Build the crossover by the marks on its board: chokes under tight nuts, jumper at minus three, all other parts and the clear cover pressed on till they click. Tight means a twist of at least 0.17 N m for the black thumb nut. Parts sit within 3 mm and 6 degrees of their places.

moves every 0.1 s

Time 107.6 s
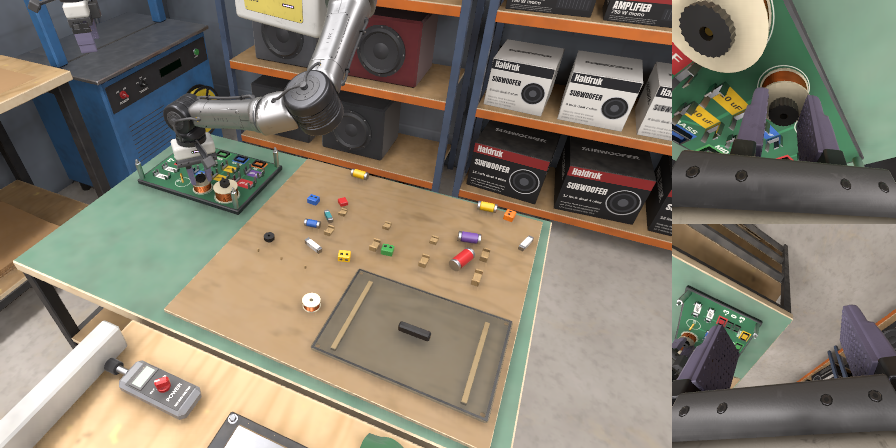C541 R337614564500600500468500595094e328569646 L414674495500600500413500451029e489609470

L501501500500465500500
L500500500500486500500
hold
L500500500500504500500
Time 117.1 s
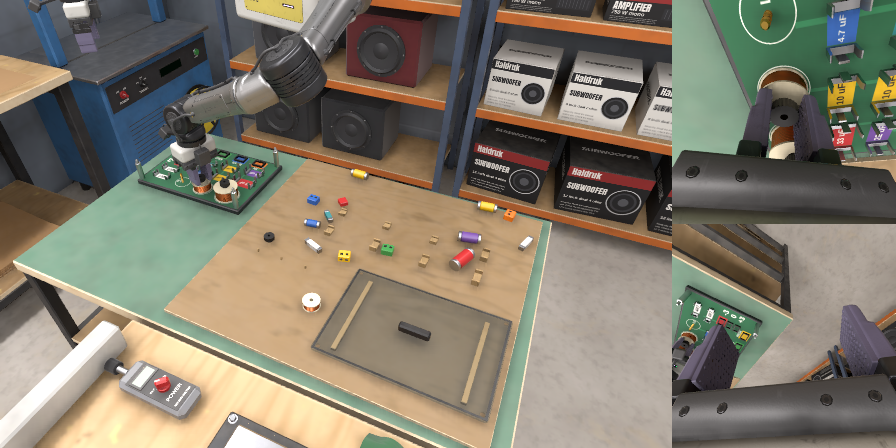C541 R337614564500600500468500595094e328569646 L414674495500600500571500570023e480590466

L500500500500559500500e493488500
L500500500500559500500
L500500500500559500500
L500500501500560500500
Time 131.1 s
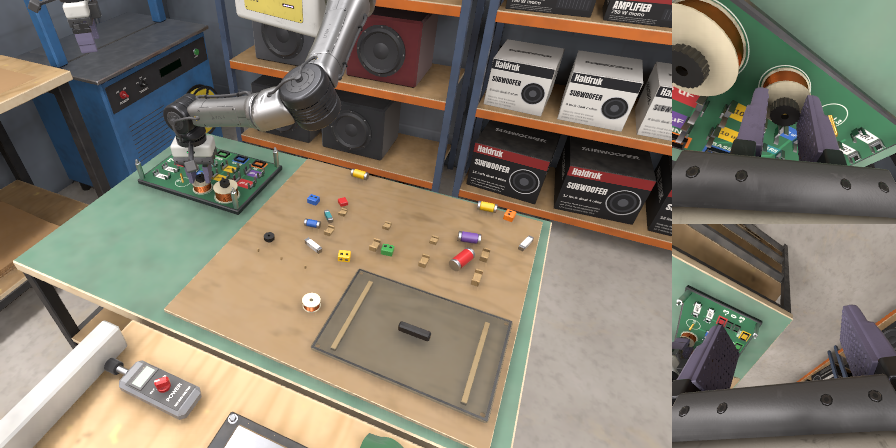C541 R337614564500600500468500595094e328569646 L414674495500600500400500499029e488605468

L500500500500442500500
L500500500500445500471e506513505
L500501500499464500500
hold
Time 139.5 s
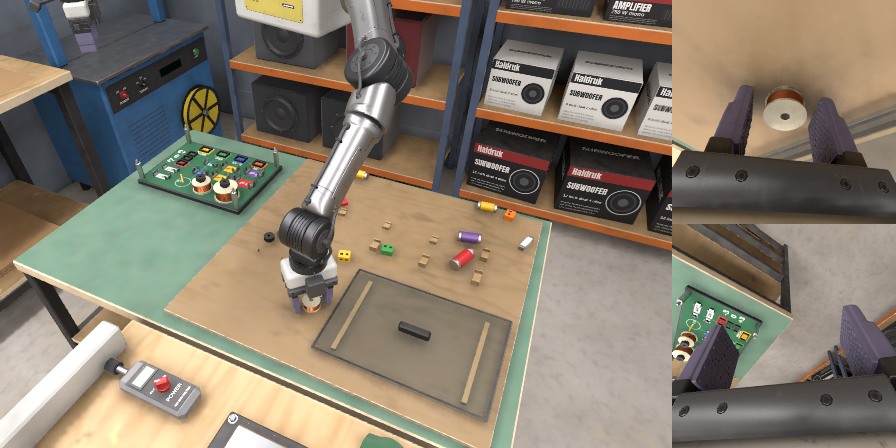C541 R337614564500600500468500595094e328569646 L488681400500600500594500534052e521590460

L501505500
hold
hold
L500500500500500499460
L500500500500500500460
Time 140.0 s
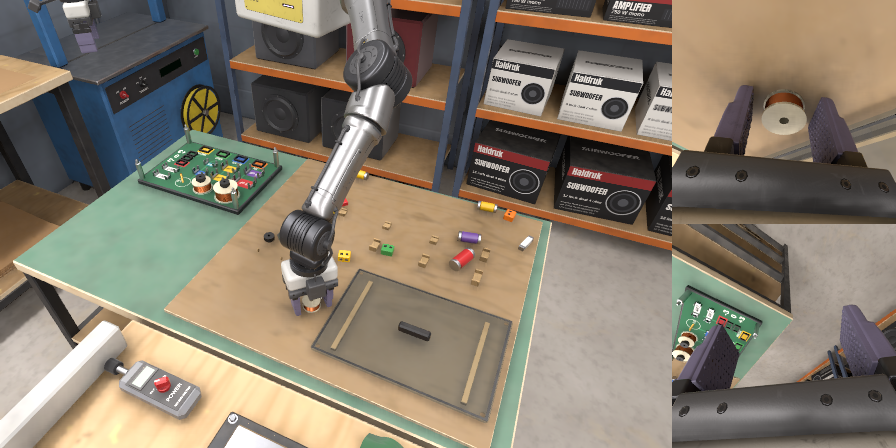C541 R337614564500600500468500595094e328569646 L488682400500600500594500534052e520591460

L499500500500500500460
hold
hold
L500500500500500500460
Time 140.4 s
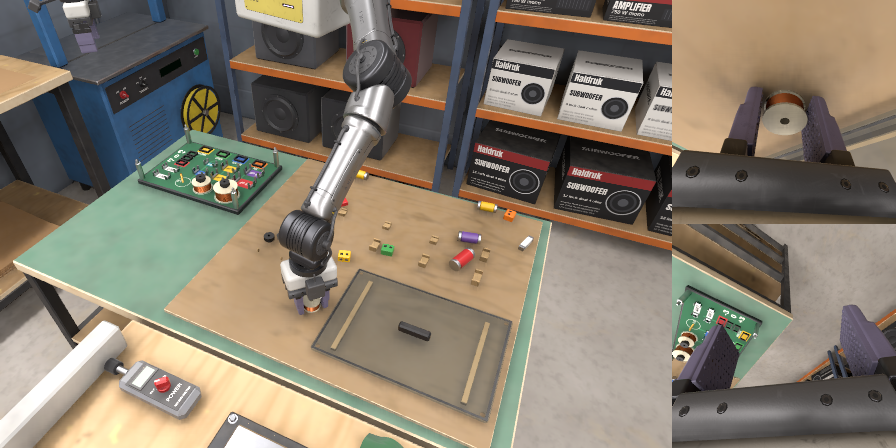C541 R337614564500600500468500595094e328569646 L488682400500600500594500534036e520591460

L500500500500500500464
hold
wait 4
L500491500
L499480501
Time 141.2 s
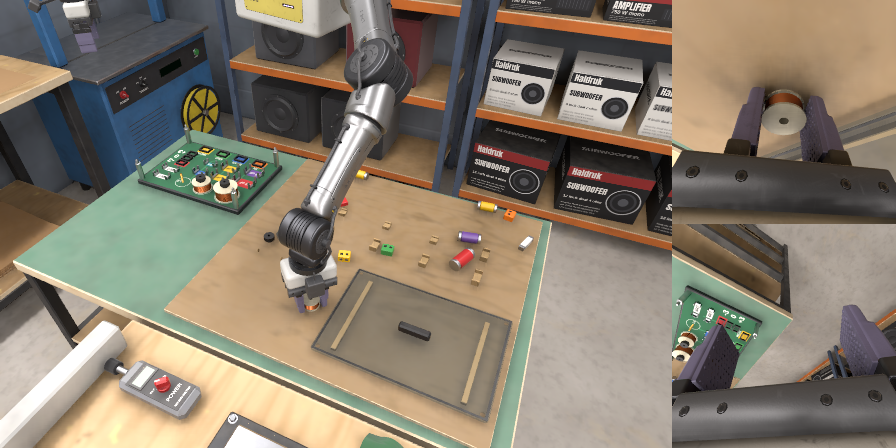C541 R337614564500600500468500595094e328569646 L487680400500600500594500534035e521590460

L494469507500496500500
L486466516501491500500
L475471530501482500500
L465479540501473500500
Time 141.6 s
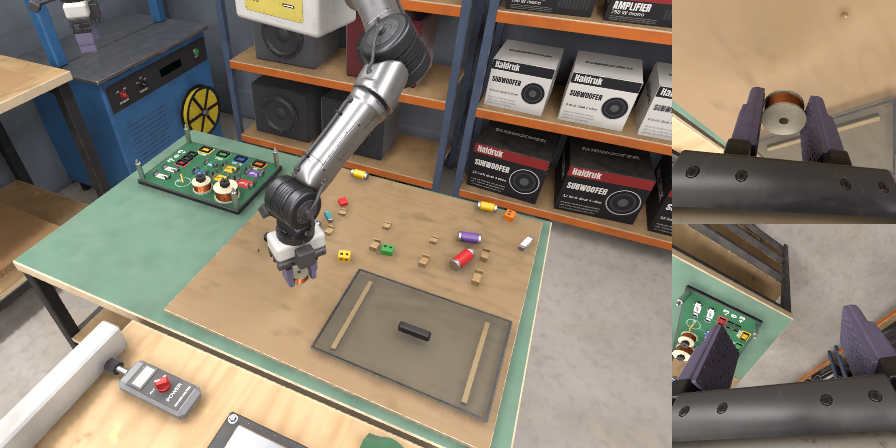C541 R337614564500600500468500595094e328569646 L480668408500600500586500550035e527579459

L460489547500469500500
L458495548500468500500
L458499549501468500500
L458499549501468501500
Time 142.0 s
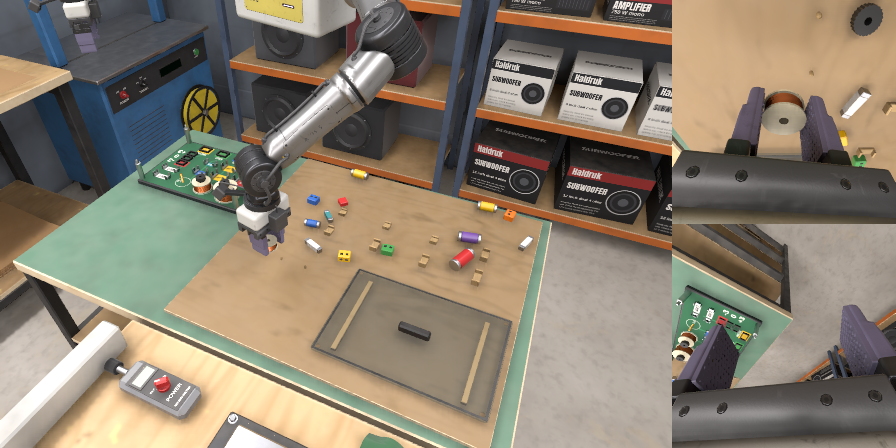C541 R337614564500600500468500595094e328569646 L463666427501600500556500583035e525574458

L459500549500468501500e481502498
L459500549500468500500e479504499
L459500549501468500500e472504499
L458500548501468500500
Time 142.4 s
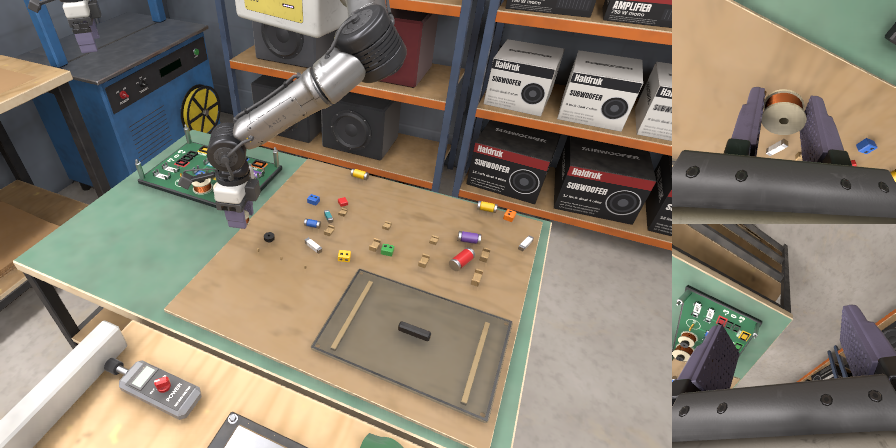C541 R337614564500600500468500595094e328569646 L446666447500600500514500599035e516575457

L459500547500469500500
L459499548500469500500
L459500548500468501500e460505505
L459500549500468501500e458505507
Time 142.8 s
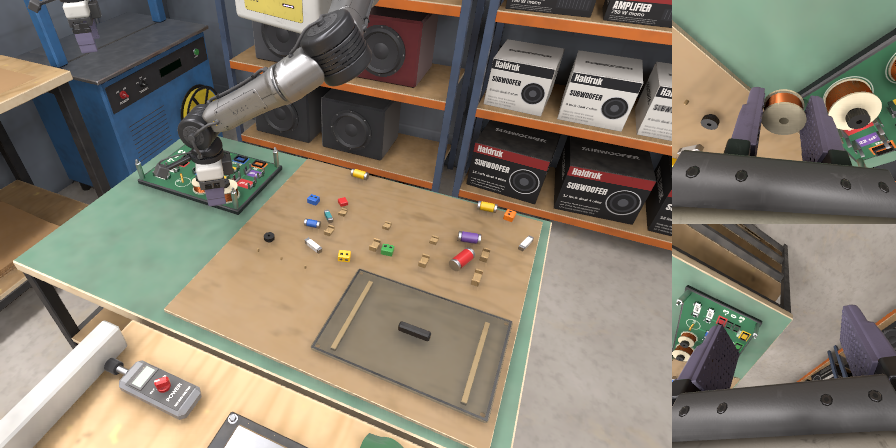C541 R337614564500600500468500595094e328569646 L429666467500600500470500595035e501577458

L459500549500468500500e458505509
L459500549501468500500e457509512
L459500548500468500500e456510515
L460501547500469500500e456512518
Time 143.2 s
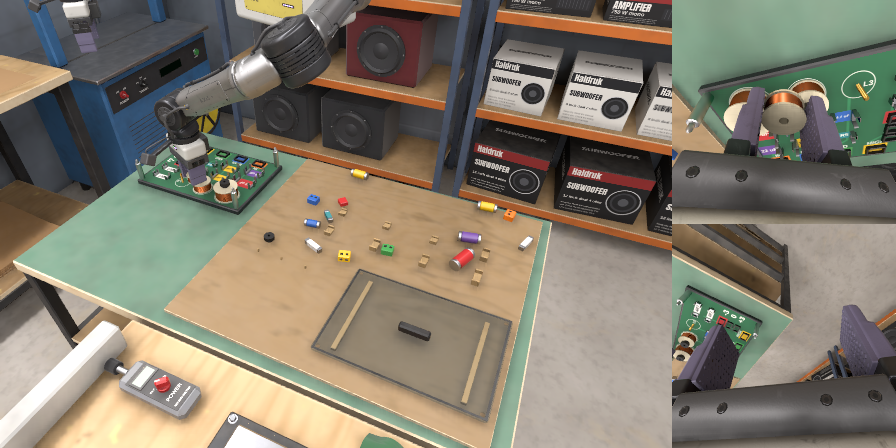C541 R337614564500600500468500595094e328569646 L414666484500600500435500576035e483580463

L464503543500471500500e460512519
L468504537500475501500e467511518
L476508527500480501500e474511516
L484509519500486501500
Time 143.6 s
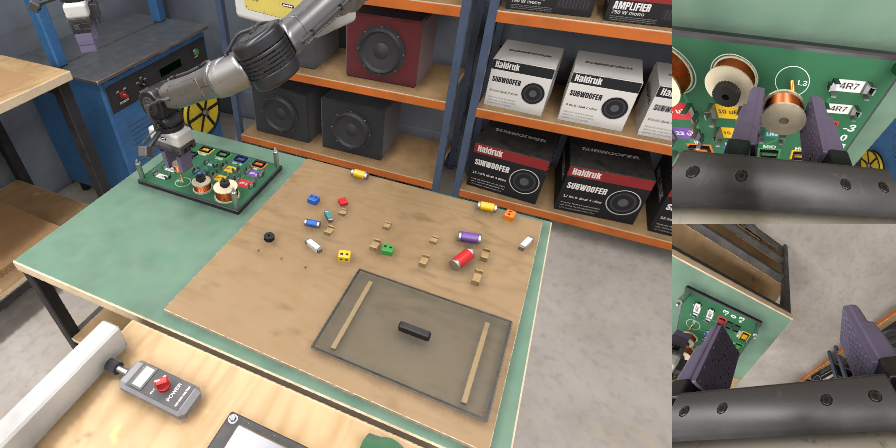C541 R337614564500600500468500595094e328569646 L401668499500600500413500549035e468585470

L492506509500492500500
L498502503
hold
hold
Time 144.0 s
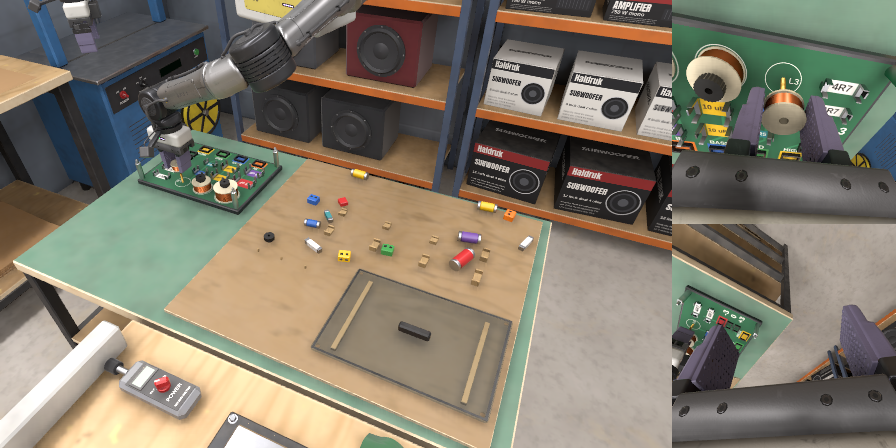C541 R337614564500600500468500595094e328569646 L399669502500600500409500542035e466587472

hold
hold
L500503500
L500507500
L500509500
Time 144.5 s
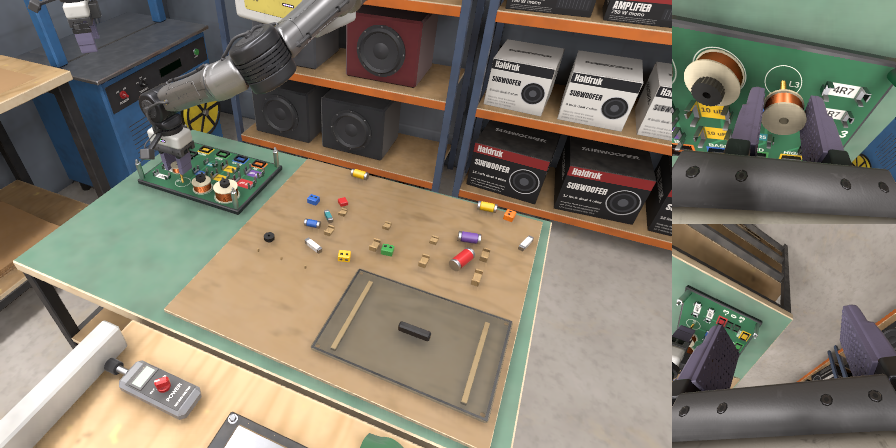C541 R337614564500600500468500595094e328569646 L399671502500600500409500542035e466588472

L500508500
L500508500
L500508500
hold
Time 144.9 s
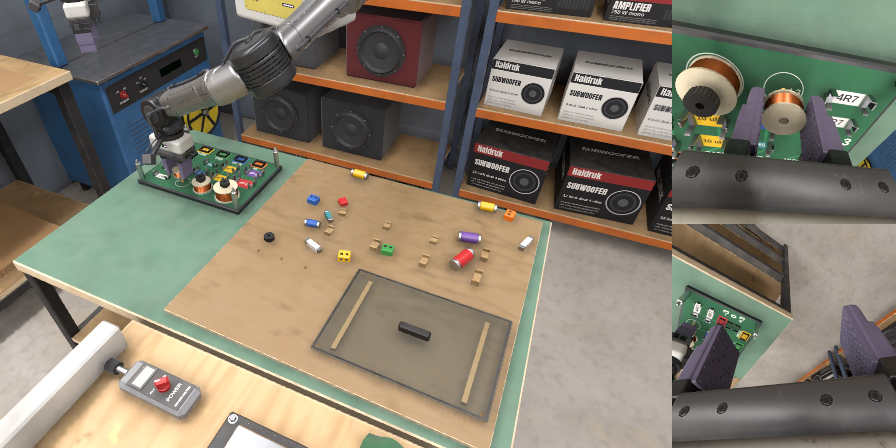C541 R337614564500600500468500595094e328569646 L399675502500600500409500542035e465590473

hold
hold
L500504500
L500509500
L500512500
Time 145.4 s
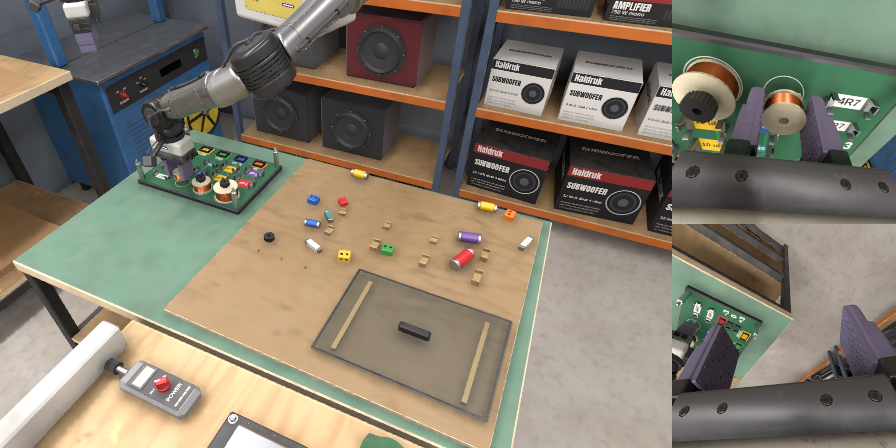C541 R337614564500600500468500595094e328569646 L399676502500600500409500542035e465592473

L500511500
L500509500
L500507500
L500504500
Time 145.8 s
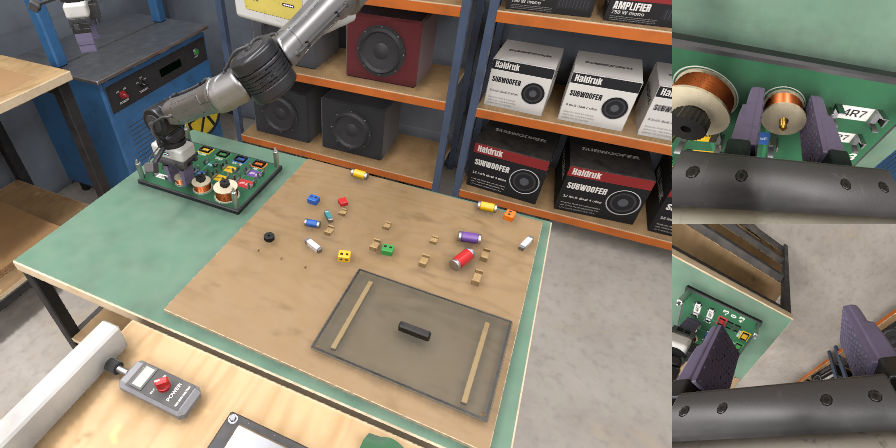C541 R337614564500600500468500595094e328569646 L399680502500600500409500542035e465594474

hold
hold
L500501500500500500510
L500501500500500500507
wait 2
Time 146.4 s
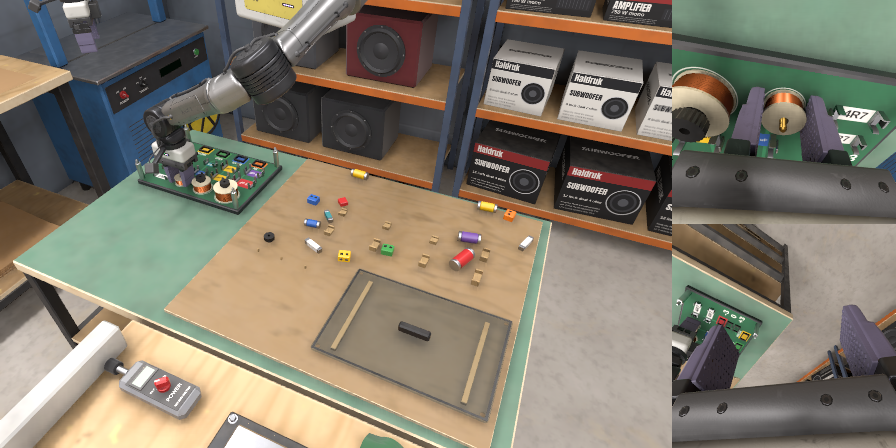C541 R337614564500600500468500595094e328569646 L399680502500600500409500543039e465594474

hold
hold
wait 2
L500491500
L501480499500500500497e501484494
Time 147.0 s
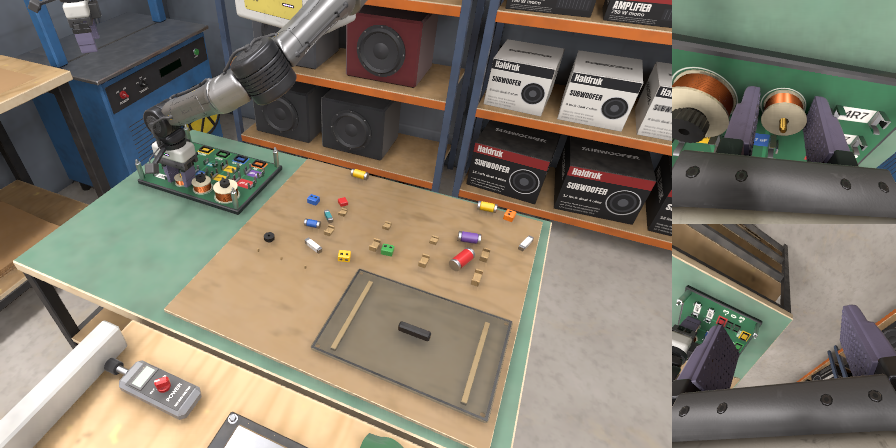C541 R337614564500600500468500595094e328569646 L399680502500600500409500543042e465594474

L503467496
L509460491
L521462481
L534470470e539475476
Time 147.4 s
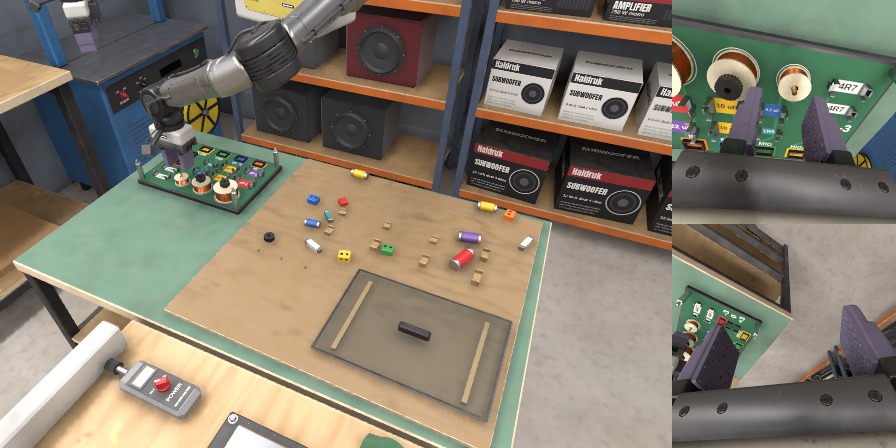C541 R337614564500600500468500595094e328569646 L403665498500600500410500543039e471584468

L543484462e548481476
L546494459e549488480
L547500459e552491483
L546500459e551493487
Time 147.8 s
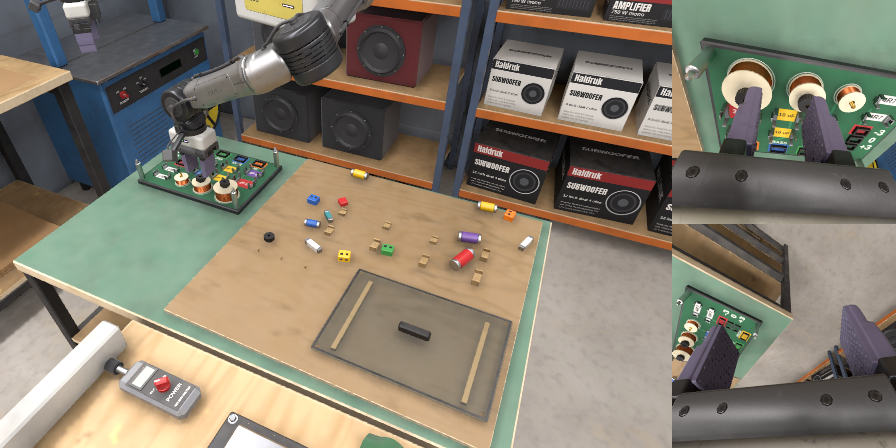C541 R337614564500600500468500595094e328569646 L421661482500600500409500543039e491578460

L547500458e551493490
L547500459e551492493
L547500459e550493496
L546501459e547495499
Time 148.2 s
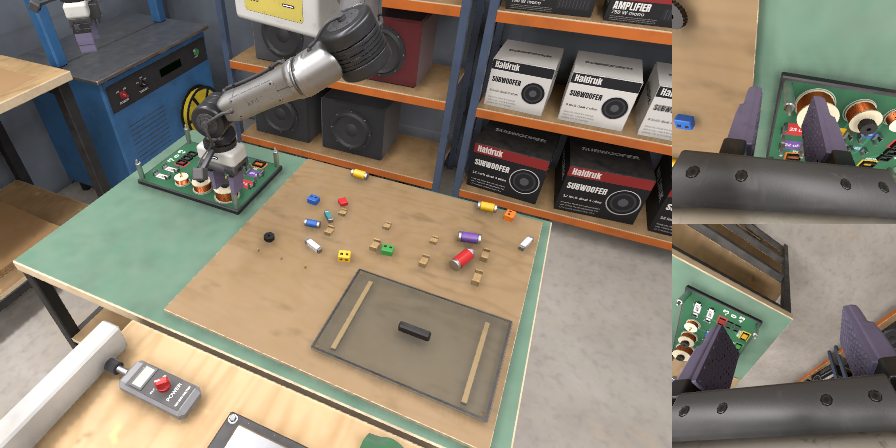C541 R337614564500600500468500595094e328569646 L441661466500600500410500543039e512575457

L545506459e543499501
L543513462e537502503
L535523470
L524531478
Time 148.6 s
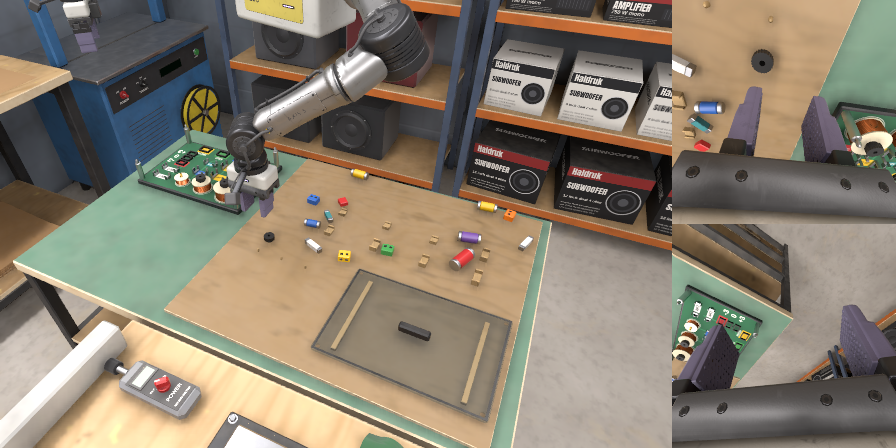C541 R337614564500600500468501595094e328569646 L458665451500600500409500542039e527576458

L512533489
L506526496
L501514499
hold
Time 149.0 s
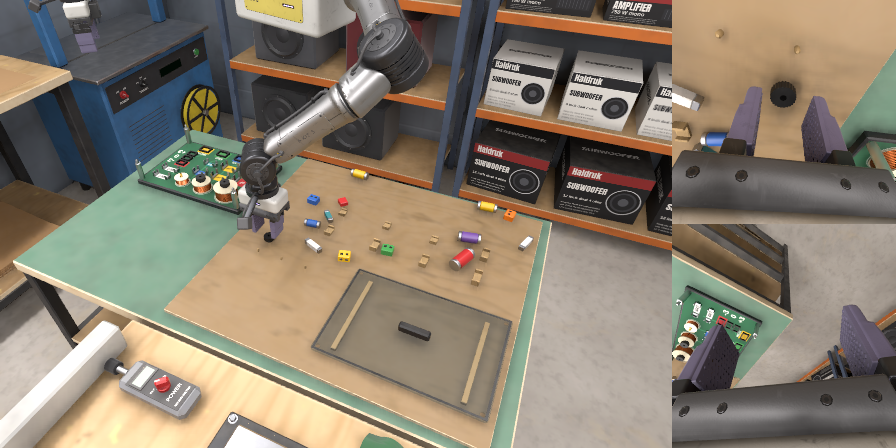C541 R337614564500600500468500595094e328569646 L462676448500600500409500542039e527582459

hold
hold
hold
L500504500
L501508500
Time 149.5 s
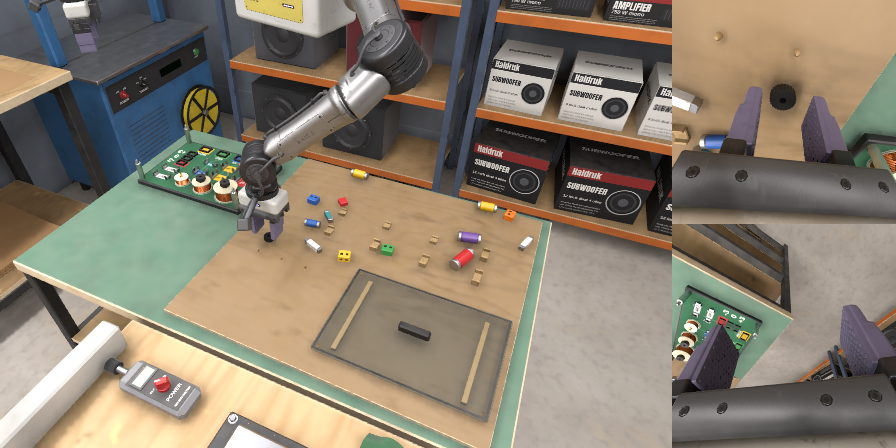C541 R337614564500600500468500595094e328569646 L462677447500600500409500542039e526582459

L501512501
L500513500
L500511500
L500507500
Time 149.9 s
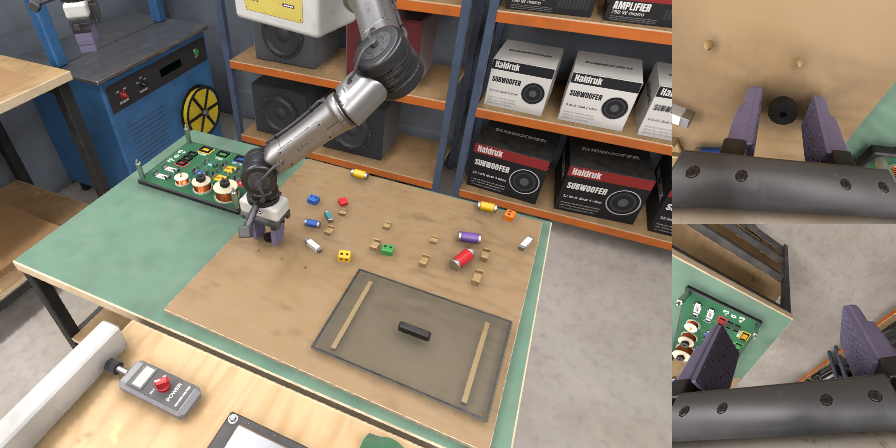C541 R337614564500600500468500595094e328569646 L462682448500600500410500543039e525585459

L500504500
hold
hold
L500500500500500500461
hold
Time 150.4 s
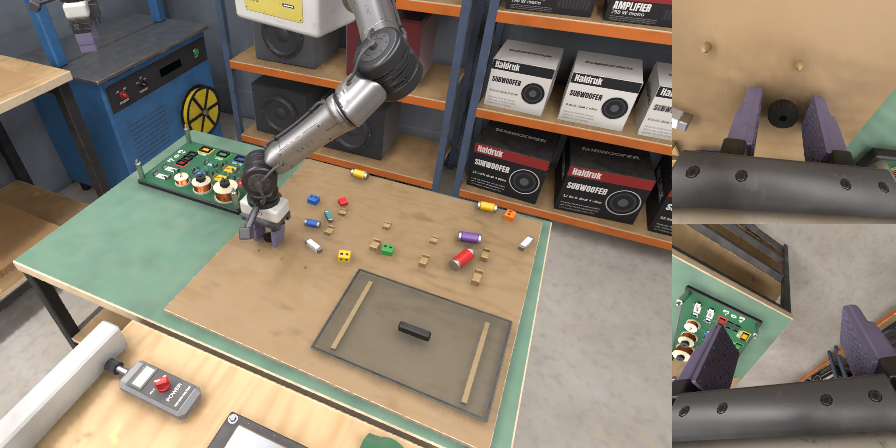C541 R337614564500600500468500595094e328569646 L462682448500600500409500543039e525585459

hold
hold
hold
hold
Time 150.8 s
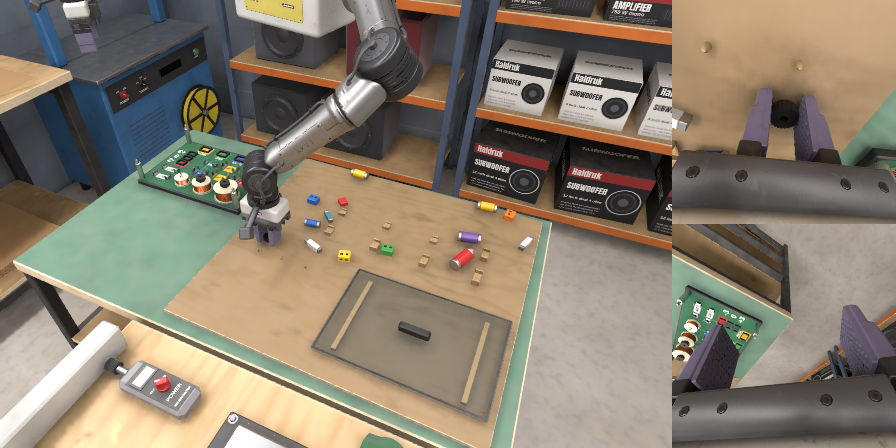C541 R337614564500600500468500595094e328569646 L462683448500600500409500543023e525585459

hold
hold
L500489500e503492499
L499478501e505484498
L496465503500498500500
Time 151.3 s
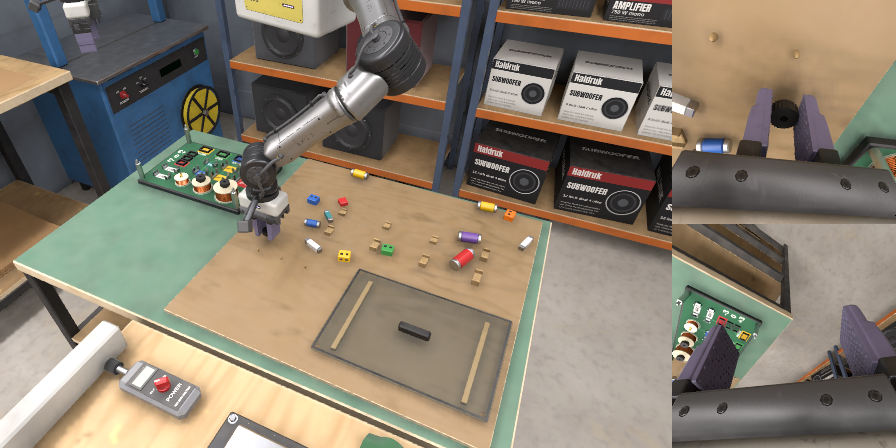C541 R337614564500600500468500595094e328569646 L461677448500600500409500542023e526582459

L490459509500495500500
L475460521500486500500
L462468533500478500500e476487496
L453481541500474500500e462496497
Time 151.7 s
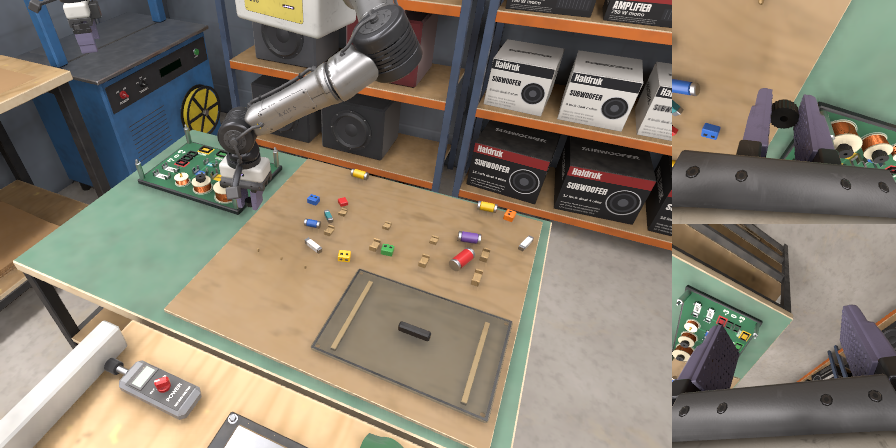C541 R337614564500600500468500595094e328570646 L450662458500600499402500521023e523575458

Re499500500 L451492544501473500500e454503499
L450499545501473500500e451506501
L450501545500473500500e449509504
L450499545500473500500e447510508
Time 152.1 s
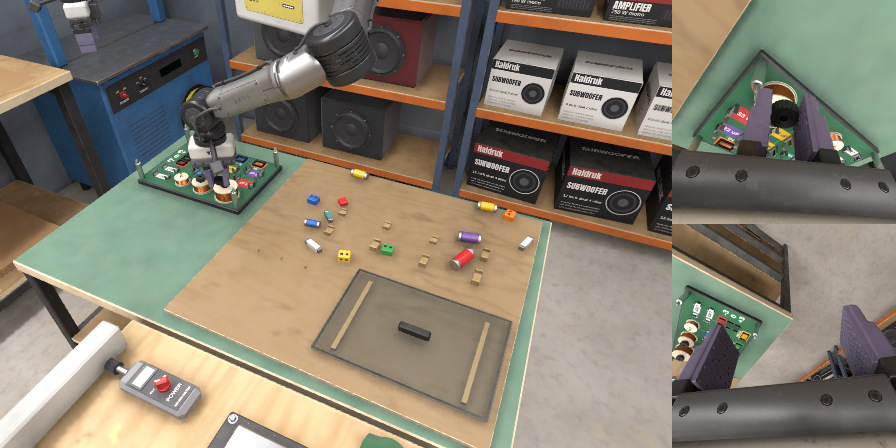C541 R337614564500600500468500595094e328570646 L430661476500600500402500483023e503577458

L449500545500473501500e446512512
L449501545500473501500e445513516
L451502544500473500500e448514519
L455506539500476500500e452514521
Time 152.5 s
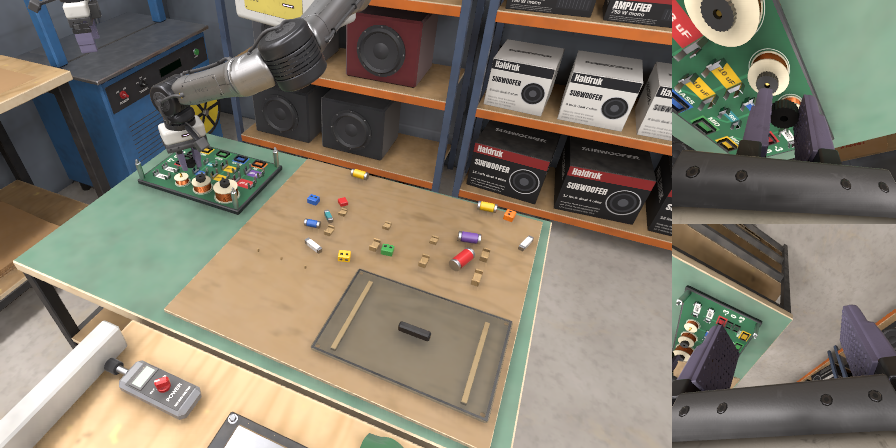C541 R337614564500600500468500595094e328570646 L409661493501600500415500447023e481582464

L463512533500479501500e460516521
L475516523500483501500e473515517
L486518514500488501500
L494512505500494500500
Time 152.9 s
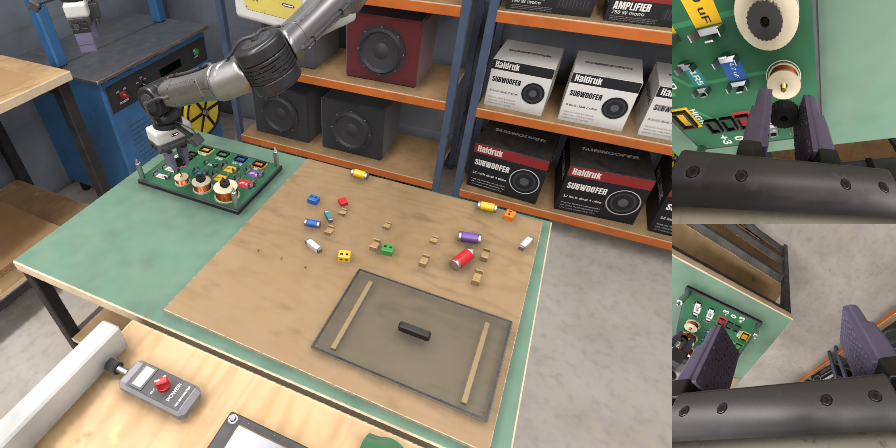C541 R337614564500600500468500595094e328569646 L399668502500600500428500430023e468589471

L498505501500498500500
hold
hold
hold
L501505500
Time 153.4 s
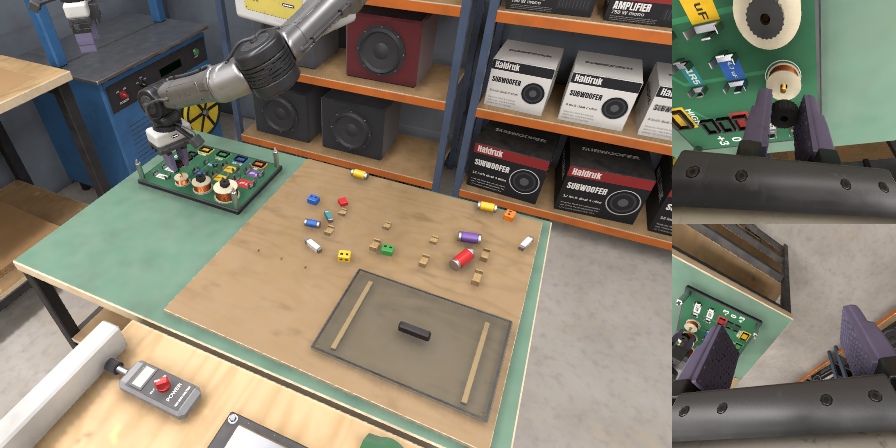C541 R337614564500600500468500595094e328570646 L399668502500600500429500430023e468590471

L501510500
L501513501
L500511501
L500509500
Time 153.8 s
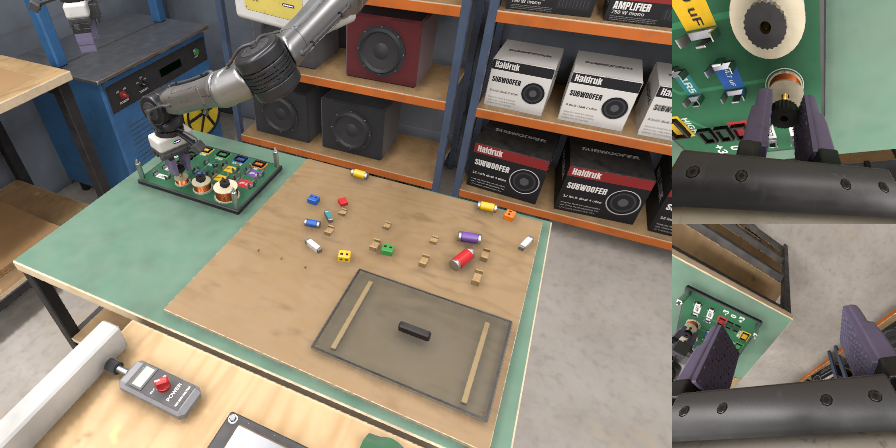C541 R337614564500600500468500595094e328570646 L399673502500600500429500430023e468593472

L500507500
L500504500500499500500
hold
hold
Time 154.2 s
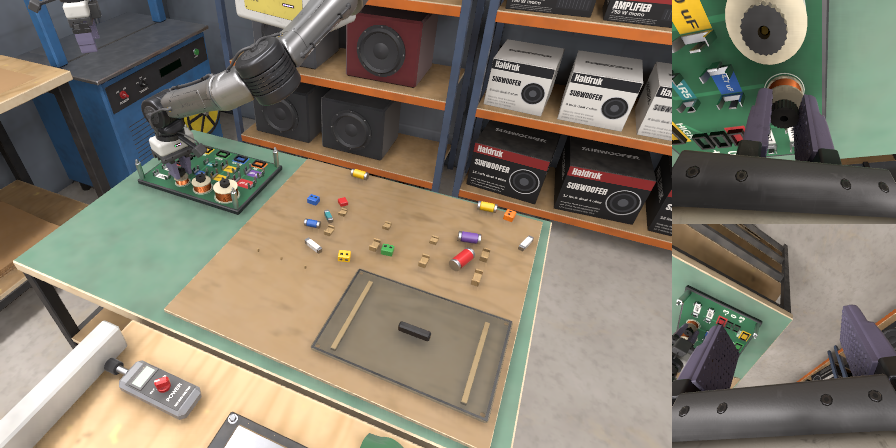C541 R337614564500600500468500595094e328569646 L399674502500600500429500429023e467594473

L500501500
L500503500
L500504500
L500503500500504500500
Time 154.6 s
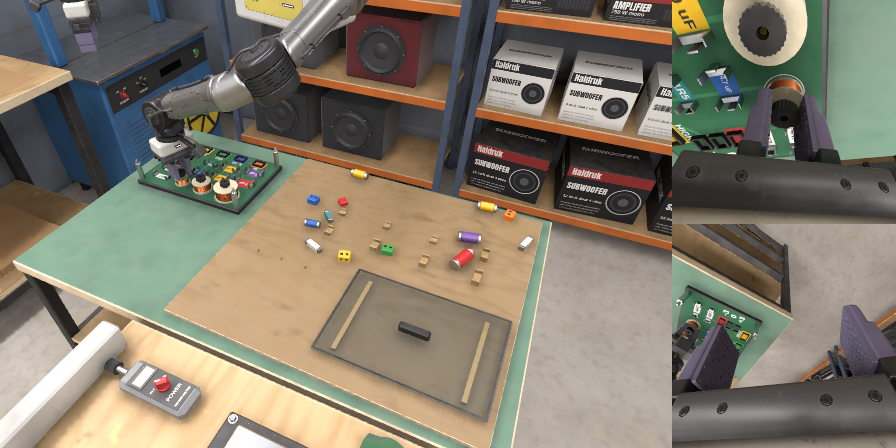C541 R337614564500600500468500595094e328569646 L399675502500600500429500430023e467594473

L500502500500525500500e498496500
L500502500500548500500
L500502500500560500500e495491500
L500502500500563500500
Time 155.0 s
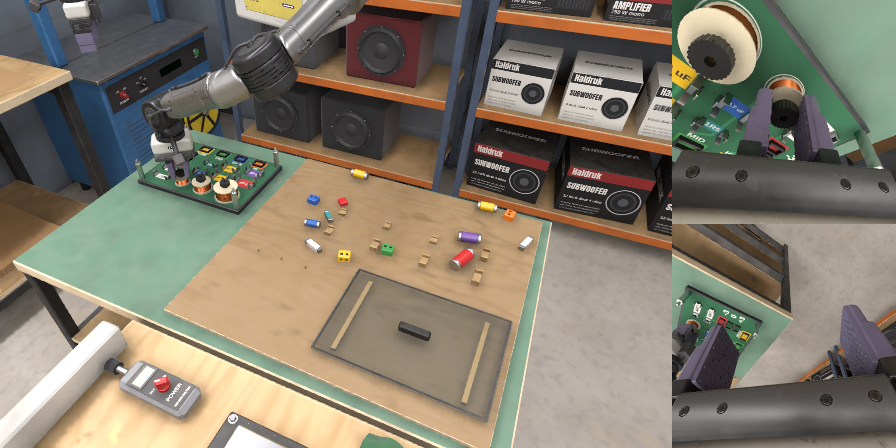C541 R337614564500600500468500595094e328570646 L399675502500600500401500487023e466592473

L500502500500563500500e495492501
L500502500500563500500
L500502500500564500500e495492501
L500502500500564500500
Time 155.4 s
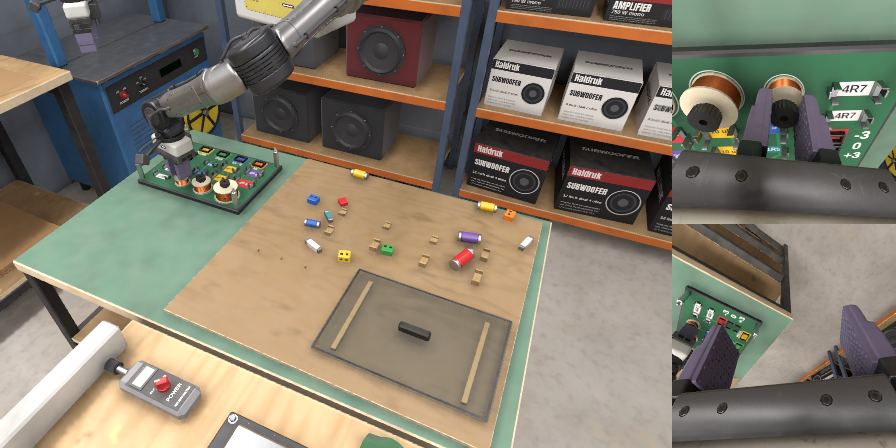C541 R337614564500600500468500595094e328570646 L399675502500600500428500569023e464589473

L500502500500564500500
L500502500500563500500e497494501
L500502500500563500500
L500502500500563500500e495493502
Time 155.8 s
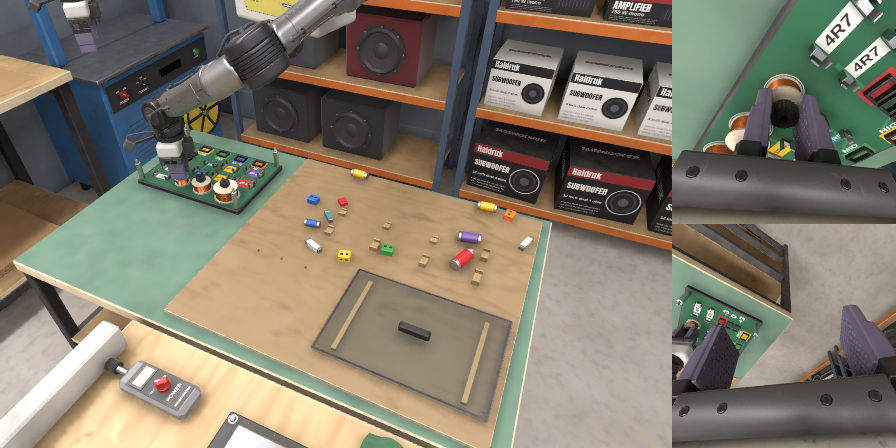C541 R337614564500600500468500595094e328570646 L399675502500600500508500600023e463586474

L500502500500564500500
L500502500500564500500
L500502500500564500500e497494501
L500502500500563500500
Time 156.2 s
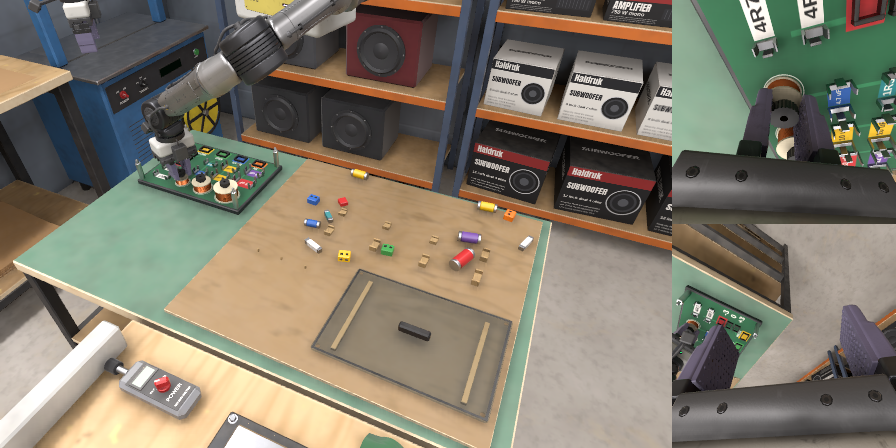C541 R337614564500600500468500595094e328570646 L399675502500600500583500556023e461584474

L500502500500563500500
L500502500500564500500e498495501
L500502500500564500500
L500502500500563500500
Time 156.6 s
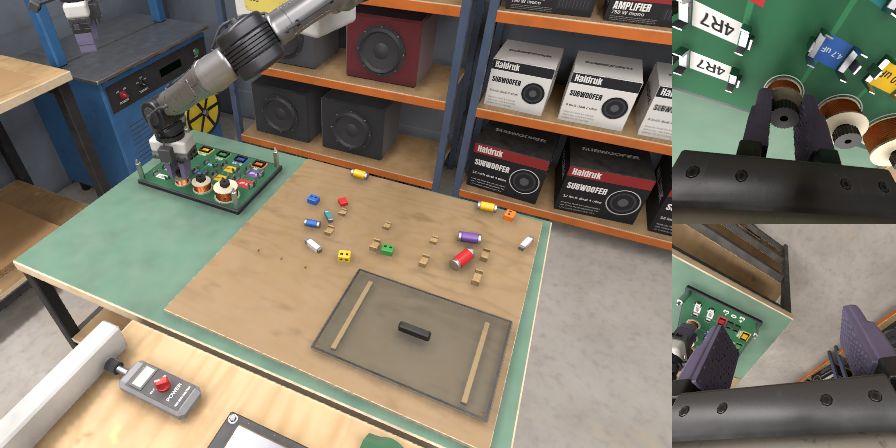C541 R337614564500600500468500595094e328570646 L399675502500600500596500471023e460582474

L500501500500563500500e498497501
L500501500500564500500
L500501500500564500500e498496501
L500501500500563500500
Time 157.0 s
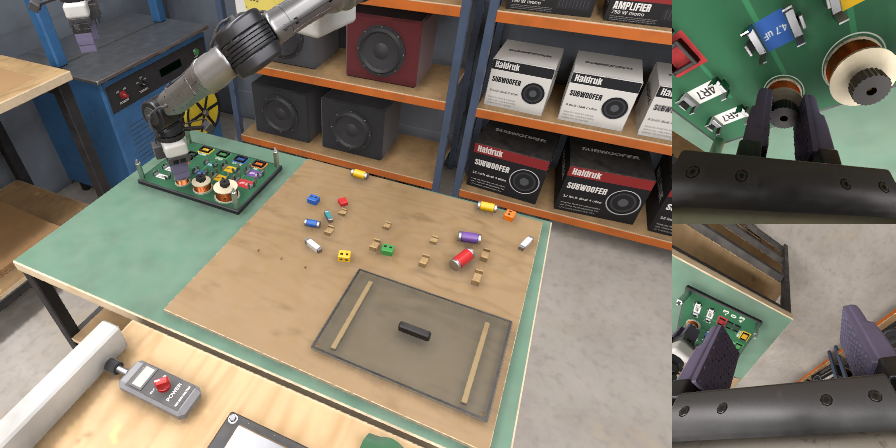C541 R337614564500600500468500595094e328570646 L399675502500600500537500407023e459581475

L500501500500563500500e498497501
L500501500500558500500
L500501500500538500500
hold
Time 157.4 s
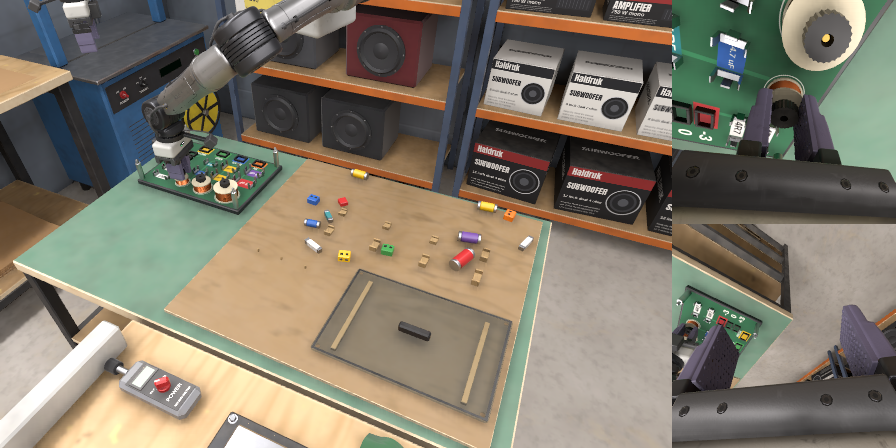C541 R337614564500600500468500595094e328570646 L399675502500600500472500404023e459581475

L500501500500503500500
hold
hold
L500501500500499500510
L500501500500499500506
